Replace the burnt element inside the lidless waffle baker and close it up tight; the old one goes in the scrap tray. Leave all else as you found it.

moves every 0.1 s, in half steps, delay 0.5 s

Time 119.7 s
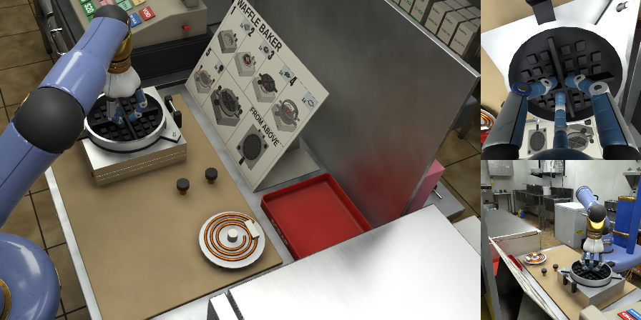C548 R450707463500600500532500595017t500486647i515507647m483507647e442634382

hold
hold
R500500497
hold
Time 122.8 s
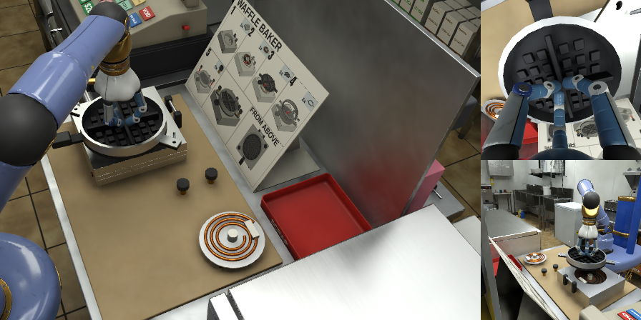C548 R452696445500600501536499593007t500492642i512504644m487504644e436625368

R513522400501506502500
R509534415500506503500
R506546447500506503500
R503552476
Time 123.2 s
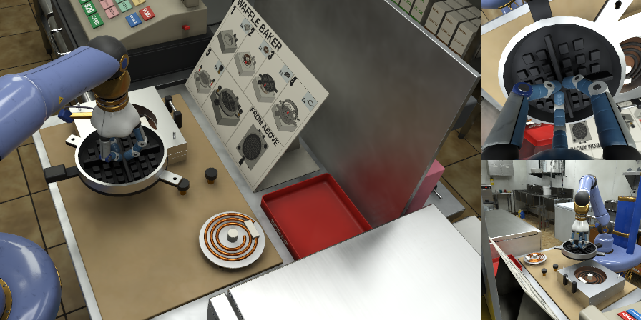C548 R455698421500600502540498592007t500492642i512504644m487504644e424618349

R501552494500504500500
R500550500
R500546500
R500538500
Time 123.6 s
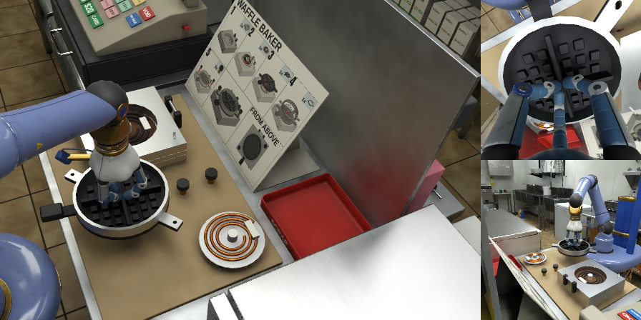C548 R457705402499600503544497590007t500492642i512504644m487504644e418617334

R498526501
R497514500
R499504498
hold
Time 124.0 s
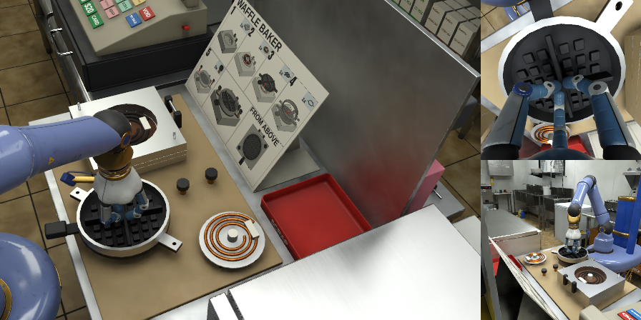C548 R458718400499600503546497589007t500492642i512504644m487504644e421618335

hold
R500500500500502500500t500512493i477490484m522491485
Rt500501500i499500500m501500500
Rt500499500i500501500m499500500
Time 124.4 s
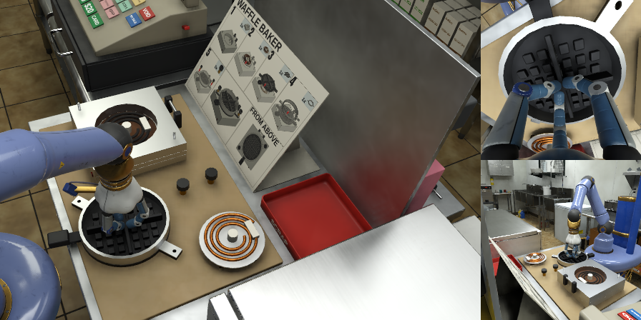C548 R458724400499600503546497589007t500492642i512504644m487504643e424619337

R500500500t500498500i501501500m499501500
R500500500i501501500m499501500
R500496500t500498500i501501500m499501500
R499472506502500499500t500488502i508507501m492507501
R498446518505500497500t500476503i515512501m484512502e472490488
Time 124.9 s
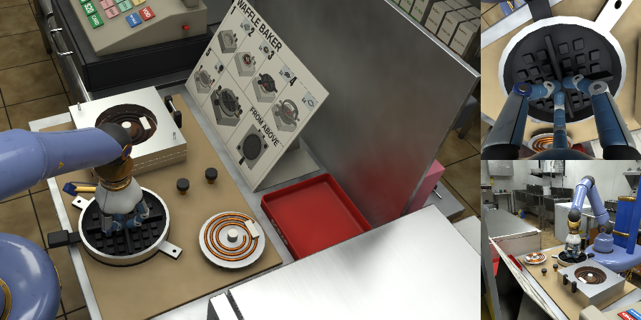C548 R458724400500600504547497588009t500491642i513504644m486504644e424619337

R492434545510500490500t500475503i519514501m479516501e468488493
R489434574517500486500t500483502i513509501m487510501e467486509
R487448595518500484500
R486464605515500487500m500500501
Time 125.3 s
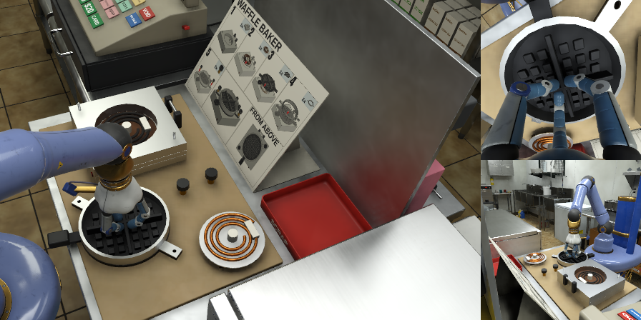C548 R458723400500600504547497588015t500488643i516505645m484505644e424619337

R487478612509498491500
R486486615e530504580
R487490617498500501500e570526575
R489494613493500507500e590542586
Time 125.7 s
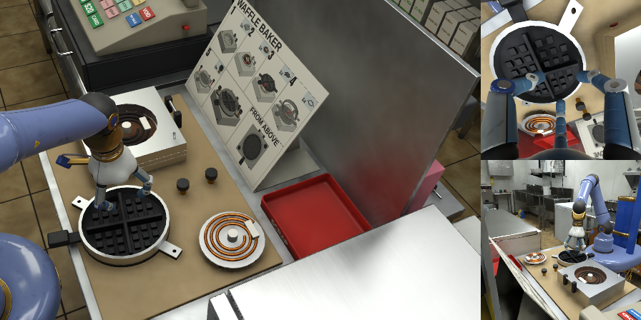C548 R456710412508599513546485587061t500463646i533519646m466520646e417616337

R490500610485500510500e586556603
R490504603482500513500e571564614
R492506582482500513500e549562600
R493506556485500510500
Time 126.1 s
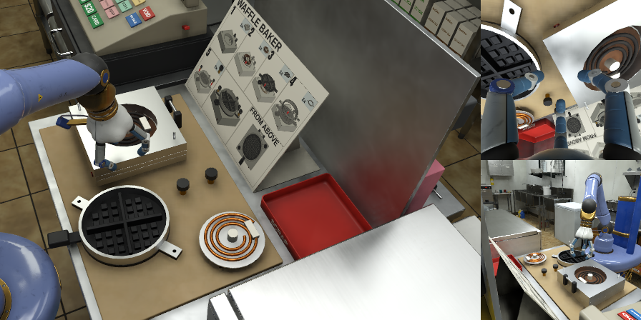C548 R453705436513598517545479587062t500461646i534519646m466519647e418615352

R495504528492500506500
hold
R500498500
hold
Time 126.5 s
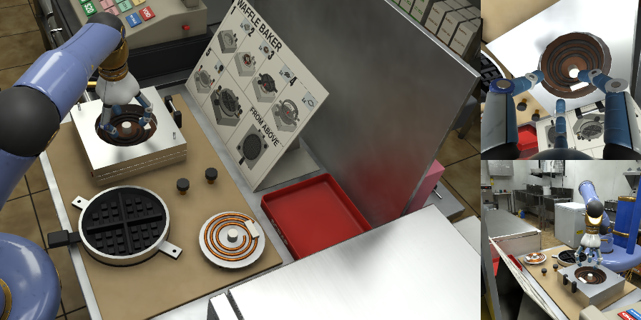C548 R451705459503600505546494588062t500461646i534519646m466519647e436626373

R501502502502498499500t500502500i498499500m503499499
R500516500500486500500t500508500i493496500m508496499
R500530500500474500500t500511500i490495500m510494500
R501536502500478500500t500504499i494497499m506497499
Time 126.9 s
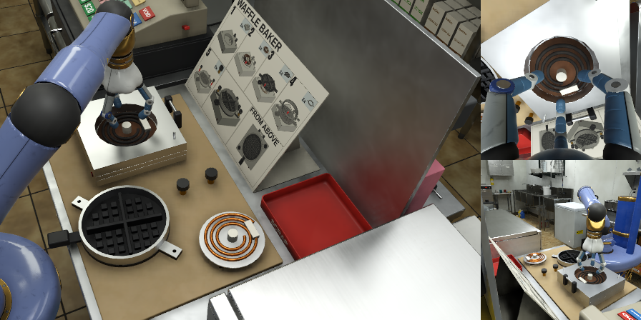C548 R450705464499600500546501589062t500461646i534519646m466519647e440633384

R500532500500488500500t500516494i479488491m521488491
R500524500500494500500t500503500i498499500m502499500
R502516499t500507498i491495497m509494497
R500508500t500517493i480488489m520488489
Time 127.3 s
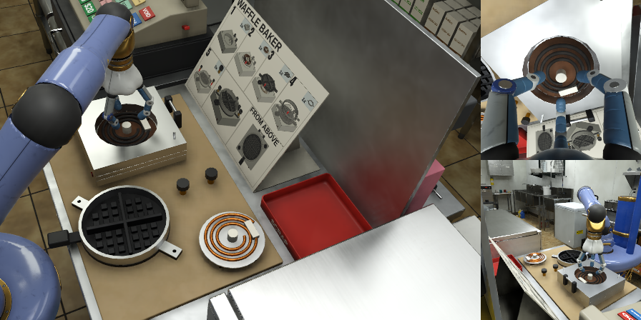C548 R450708464500600500540500592053t500466646i530517646m470517646e440634384

Rt500497502i505503503m495503503
Rm490506505
Rt500490504i512507505m488508505
Rt500499502i502501502m498501502
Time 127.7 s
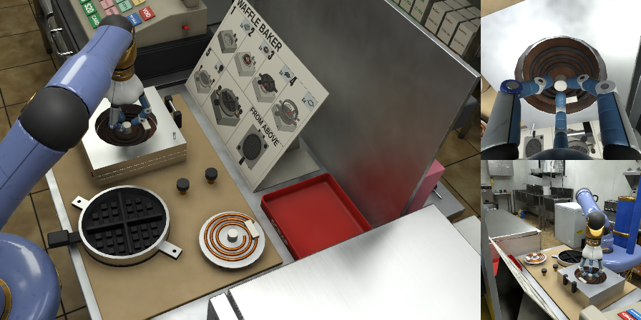C548 R451714464500600500532500595026t500477644i518510643m483510643e442636385

Rt500508500i492496500m507496500
Rt500510500i491495500
Rt500509497i488493495m512493495
Rt500501500i499499500m502499500
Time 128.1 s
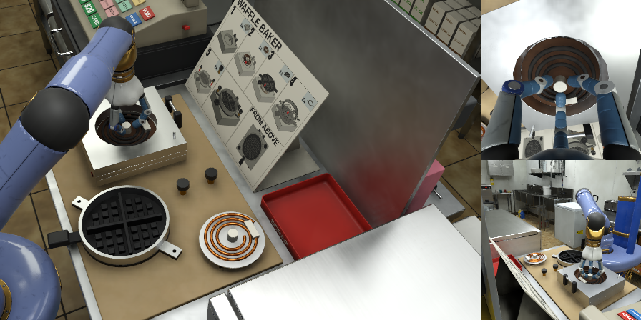C548 R451715464500600500532500595032t500475646i520512646m480511646e443636385

Rt500502499i497498499m502499499
R500496500t500515493i482490490m517490490
R500488500t500527484i469482476m531482476
R500478500t500531479i464479467m536479468
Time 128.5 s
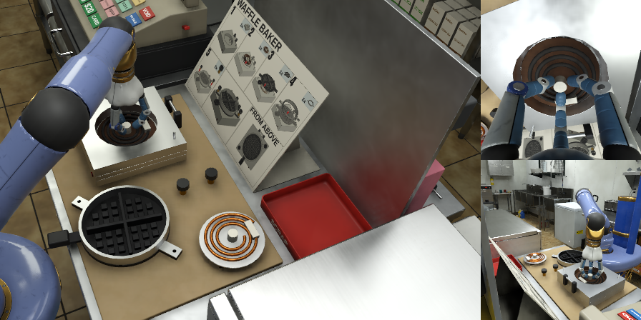C548 R451715464500600500532500595022t500481647i516509647m484509647e443636385

R500468497t500530480i465479468m535480469
R499460498
R500458500t500529481e495494496
R500462500e498496497
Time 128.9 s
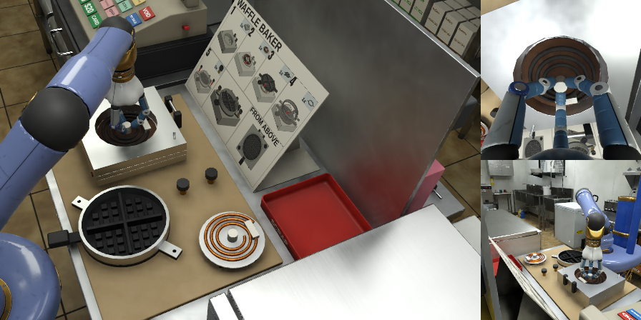C548 R451714464500600500532500595016t500483646i514508646m486508645e442636385

R502478499
R500490500
hold
hold
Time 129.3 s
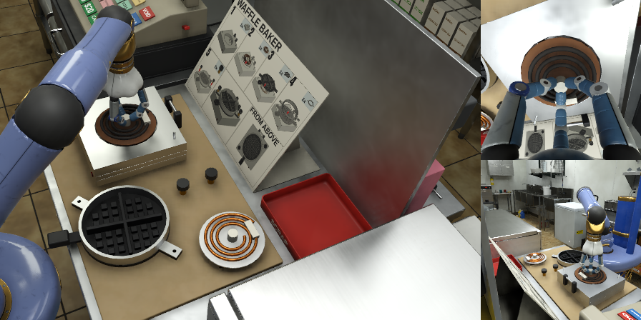C548 R451707464500600500532500595015t500484645i513508645m487508645e441634384

R500476500
R504452495500500497500
R518444480501502494500
R538452461503504493500
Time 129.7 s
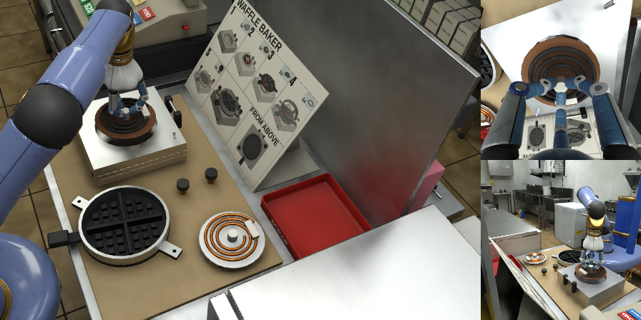C548 R451703464500600500532500595015t500484645i513508645m487508645e441634384

R558472444504504492500
R571492430503502490500e500480438
R574500425501502492500e503486439
R574502425503504493500
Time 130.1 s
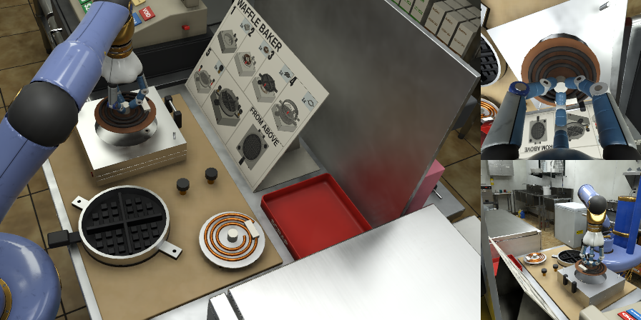C548 R451697463501600500532499595015t500484645i513508645m487508645e439632383

R576502427501504492500
R577504426503504490500
R576506427503504490500
R574510425501504492500e501498453
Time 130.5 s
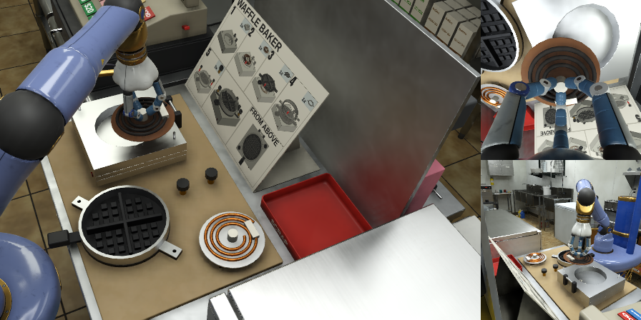C548 R465692451507600503534495594015t500484645i513508645m487508645e437627373

R573512426501504492500e506502454
R574514425504502492500
R576514427504502492500
R574516428503504490500
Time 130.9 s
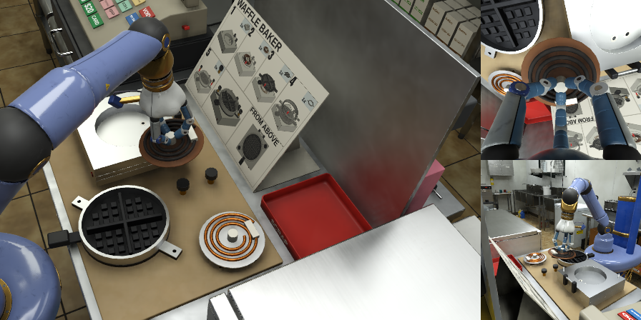C548 R481694435513599505536490593015t500484645i513508645m487508645e436624361

R574516428503504490500
R574516428503504490500e515518462
R580518436503504490500
R586518451503504490500
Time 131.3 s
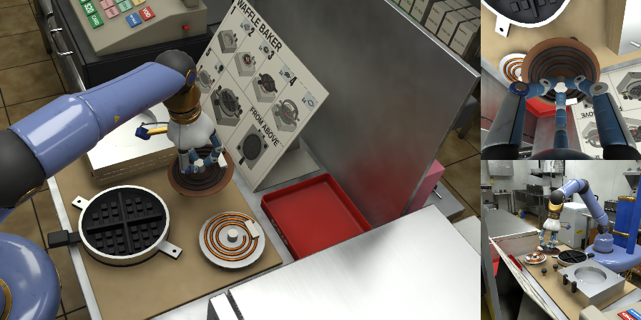C548 R498696418519598507537486592015t500484645i513508645m487508645e437624350

R591516487503502490500
R596516515503502490500
R599518535504504492500
R596518542504504492500
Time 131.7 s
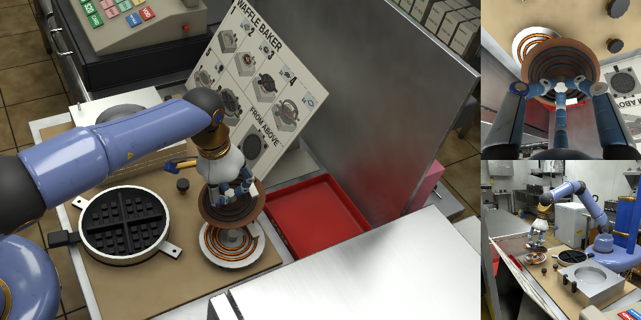C548 R515701403526596509539481590015t500484645i513508645m487508645e440627343

R593516544
R589514542
R572514535
R551514527
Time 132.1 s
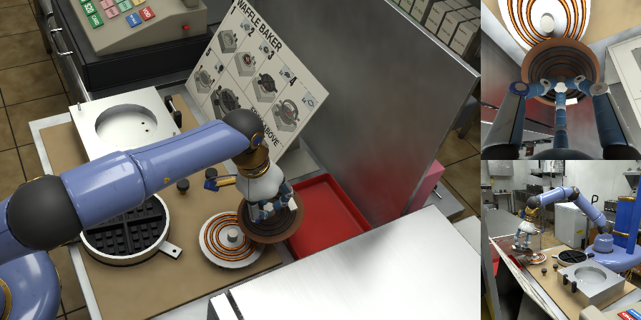C548 R535704401531595511540477589015t500484645i513508645m487507645e450636343

R526506516
R509500509
R501496502
R501498502499500498500
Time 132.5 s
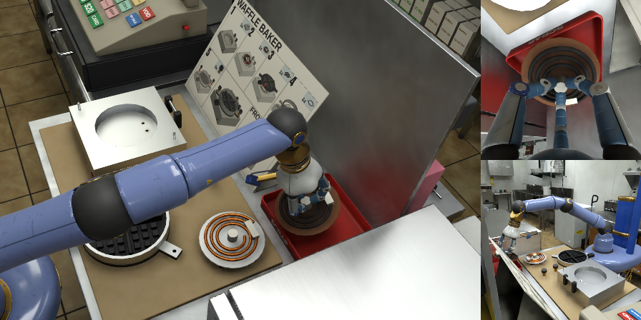C548 R555708409532594512540475588015t500484645i513508645m487507645e463653358

hold
R498498501
hold
hold
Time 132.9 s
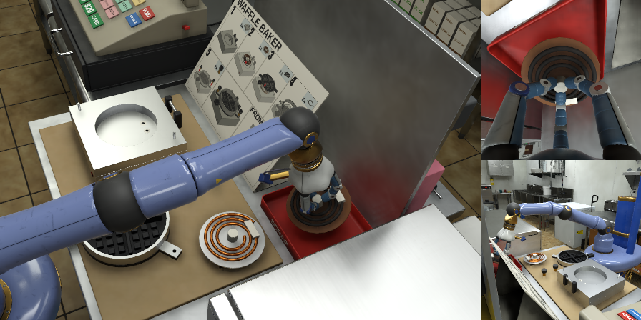C548 R560710411533594512540475588015t500484645i513508645m487507645e467663368

R500516500
R500534500
R500542500
R500540500
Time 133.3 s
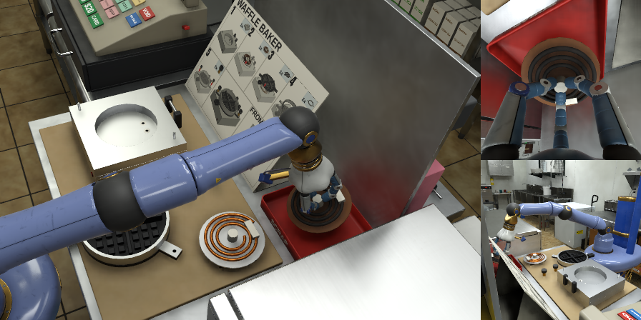C548 R560710412534593511540475588015t500484645i513508645m487507645e467663368

R498534501e507510485
R498524501
R500518500
R500518500
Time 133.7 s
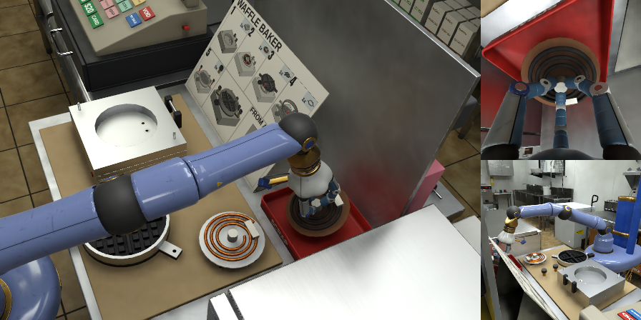C548 R560715412534593511540475588015t500484645i513508645m487507645e467663367

R499518498
R499518498t500527483i466477468m536480467
R500512500
Rt500526484m537479465
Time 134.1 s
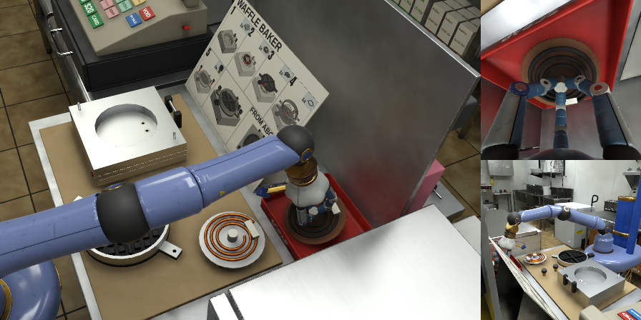C548 R560722412534593511540475588015t500485645i513508645m487507645e468665364

hold
hold
R501502502t500513493i481486487m522488485
R500500500t500500499i499500500m501500500
